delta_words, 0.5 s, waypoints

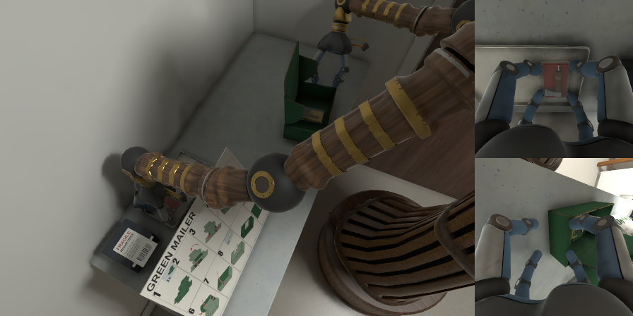R 293 904 875, -21 77 -61, -84 -46 -29, 88, tips 0 -54 179, 54 0 179, 0 54 179, -54 0 179. L -309 949 389, 0 100 0, 29 0 -96, 79, tips 0 55 179, 43 -2 178, 1 -44 178, -54 2 178. Base. Camera 972, -6 86 50, 100 7 0

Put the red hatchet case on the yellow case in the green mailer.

R right 1 down 10 near 3 tipaway 2 tipright 1 close 1t500500500i496490500m493498500r501500500 L up 49 close 15t500492498i487504496m498511496r513497497
